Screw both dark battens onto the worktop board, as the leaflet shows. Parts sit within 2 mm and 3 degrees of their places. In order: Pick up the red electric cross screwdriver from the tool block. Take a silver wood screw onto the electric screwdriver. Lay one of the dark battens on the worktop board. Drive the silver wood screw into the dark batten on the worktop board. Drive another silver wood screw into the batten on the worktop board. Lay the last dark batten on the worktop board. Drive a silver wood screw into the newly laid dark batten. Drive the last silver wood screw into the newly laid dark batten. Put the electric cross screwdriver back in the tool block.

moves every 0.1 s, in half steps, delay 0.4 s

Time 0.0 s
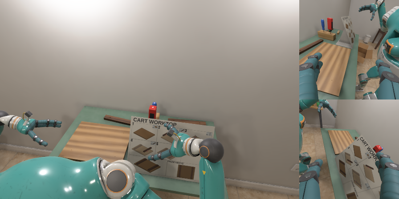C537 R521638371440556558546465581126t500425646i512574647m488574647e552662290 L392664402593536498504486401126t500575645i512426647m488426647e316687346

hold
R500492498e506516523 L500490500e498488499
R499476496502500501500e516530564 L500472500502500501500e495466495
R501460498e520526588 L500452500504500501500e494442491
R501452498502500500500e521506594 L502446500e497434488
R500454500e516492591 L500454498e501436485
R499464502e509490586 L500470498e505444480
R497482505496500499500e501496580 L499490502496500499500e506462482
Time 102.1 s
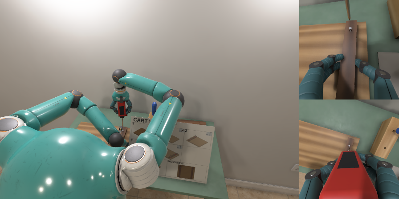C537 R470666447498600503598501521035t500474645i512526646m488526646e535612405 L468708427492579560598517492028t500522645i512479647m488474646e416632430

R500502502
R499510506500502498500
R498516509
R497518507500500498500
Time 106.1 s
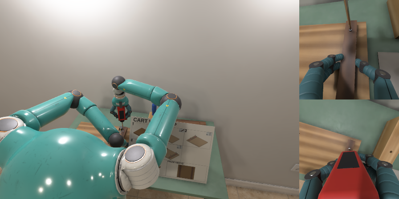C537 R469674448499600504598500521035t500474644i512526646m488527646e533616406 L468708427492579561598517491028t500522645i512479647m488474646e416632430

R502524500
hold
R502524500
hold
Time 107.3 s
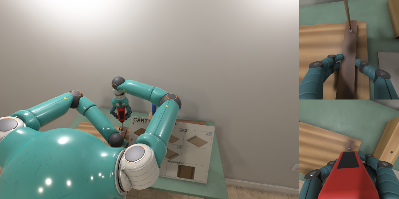C537 R469675449500600504598500522035t500475644i512526646m488527646e533616406 L468708427492579561598517492028t500522645i512479647m488474646e416632430

R504526499
hold
hold
R502526500
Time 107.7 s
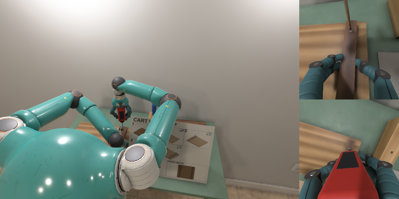C537 R469675449500600504598500522035t500475644i512526646m488527646e533616406 L468708427492579561598517492028t500522645i512479647m488474646e416632430

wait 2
R502504500 L500510500t500494498i500508497m500507498
R508482498 L500508500t500499500i500501500m500501500
R533464499498514500500 L500506500t500502500i500499500m500499500
R563450498500522500500 L498500498t500503500i500497500m500498500
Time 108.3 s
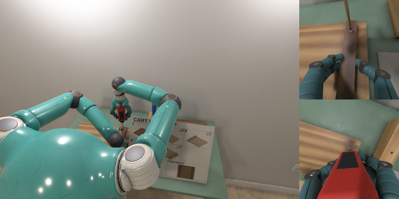C537 R469675448499600504597500523035t500474644i512526646m488527646e533616406 L468708427492579561598517492028t500522645i512479647m488474646e416632430

R587458495500528500500 L498484498t500504500i500496500m500497500
R599472495500530500500 L496464501t500510500i500491500m500492500
R603478494498532500500 L484446501500506498500t500513500i500488500m500490500
R605480493498532500500 L464440504499514496500t500510500m500493500
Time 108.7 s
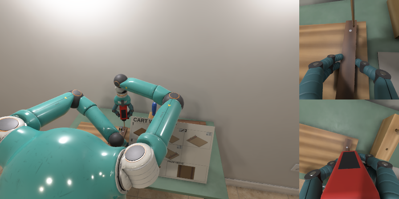C537 R474670448500600503599499516035t500474644i512527646m488527646e535614405 L468708427492579560598517491031t500523646i512478646m488472646e416633430

R605482493500532500500 L439452509501522494500m500498500
R603486492500532500500 L419470516502528491500
R603490494498532500500 L419476524502532489500
R605494495498532500500 L428476534500532490500
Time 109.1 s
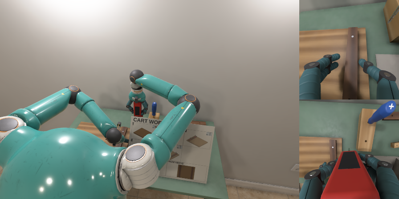C537 R499663447501600503600500490035t500474644i512527646m488527646e553609394 L464696427496580560598515486054t500536646i512467646m488463646e410624433

R607500495500532500500 L441478550498532490500
R607502493500532498500 L456478563498532490500
R605508493500532498500 L468478568498530490500e381450461
R605510493500532500500 L475478571498528490500e405456457
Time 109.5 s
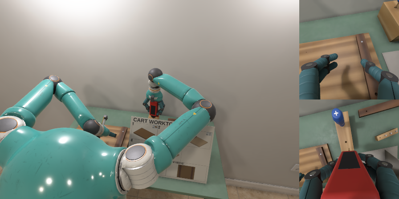C537 R522660446501600503594500466035t500474644i512527646m488527646e565608383 L448689433516578560593508464056t500537646i512465646m488464646e382614436

R607514493500530500500 L484482557500522492500e433470468
R605516493500530498500 L490490537499514494500
R599518495500530498500 L496496519500508498500
R585520496500526500500e509500484 L497500507
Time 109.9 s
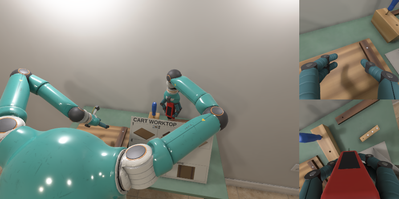C537 R545661444502600503583500444035t500474644i512527646m488527646e572608373 L441684447535577554583502444056t500537646i512464646m488464646e356603429

R553530497500516500500
R522532499500506498500
R504522499 L500502500
R500508500
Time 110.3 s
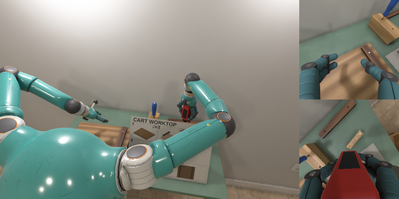C537 R566665443502600502569500428035t500474644i512527646m488527646e575609368 L439682452540576551578500438056t500537646i512464646m488464646e351601426

R500500500500500500500
hold
hold
hold
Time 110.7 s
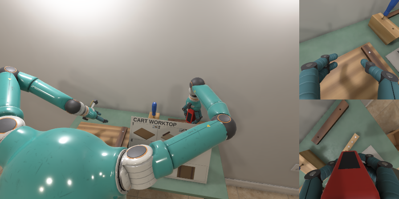C537 R569670443503600502567500426035t500474644i512527646m488527646e576610367 L439682452540576551579500438056t500537646i512464646m488464646e351601426

L500504498
hold
hold
hold
R500502502
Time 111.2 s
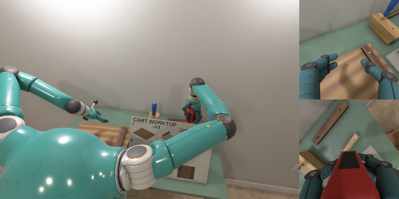C537 R569670443503600502567500426035t500474644i512527646m488527646e576610367 L439682452540576551579500438056t500537646i512464646m488464646e351601426

R501510504
R501516506498500500500
R503516505
R503514503
R500512500
R500512500
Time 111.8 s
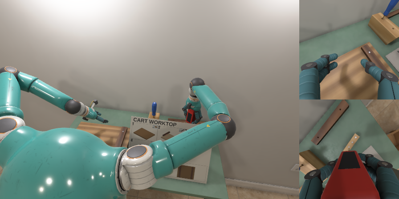C537 R570671443503600502567500426035t500474644i512527646m488527646e575611368 L439682452540576551579500438056t500537646i512464646m488464646e351601426

R500512500
R498512500
R500512498
hold
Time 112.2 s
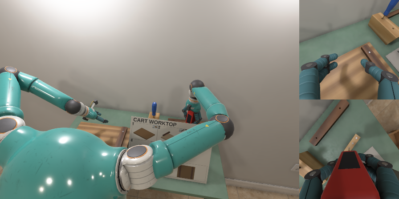C537 R570674444502600501567499426035t500474644i512527646m488527646e575612369 L439683452540576551579500438056t500537646i512464646m488464646e351601426

hold
L500500502
R500512500
hold
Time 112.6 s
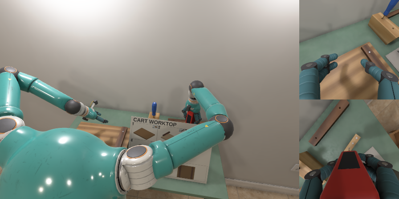C537 R570675444503600501567499426035t500475644i512527646m488527646e575613369 L439683452540576551579500438056t500537646i512464646m488464646e351601426

hold
hold
hold
hold
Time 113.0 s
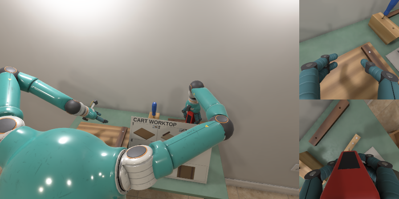C537 R570675444503600502567499426035t500475644i512527646m488527646e575613369 L439683452540576551579500438056t500537646i512464646m488464646e351602426

hold
hold
hold
hold
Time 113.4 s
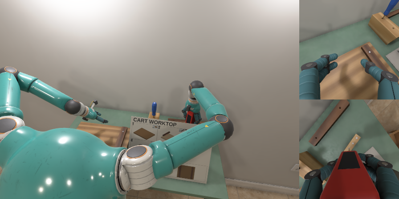C537 R570675444503600501567499426035t500475644i512527646m488527646e575613369 L439683452540576551579500438056t500537646i512464646m488464646e351602426

hold
hold
R502498498
R502482498
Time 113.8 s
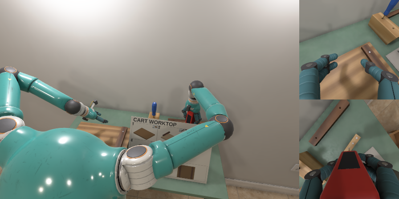C537 R570675444503600501567499426035t500475644i512527646m488527646e575613369 L439683452540576551579500438056t500537646i512464646m488464646e351602426

R500468500
R498460500
R498462500
R498464500
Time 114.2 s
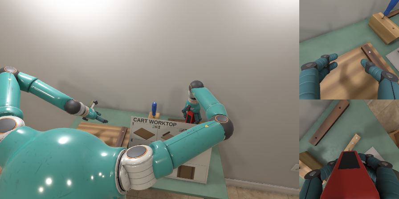C537 R570675444503600501567499426035t500474644i512527646m488527646e575613369 L439683452540576551579500438056t500537646i512464646m488464646e351602426

R493466504500498500500
R479466507500494498500
R452468515500486498500
R429470522498478500500
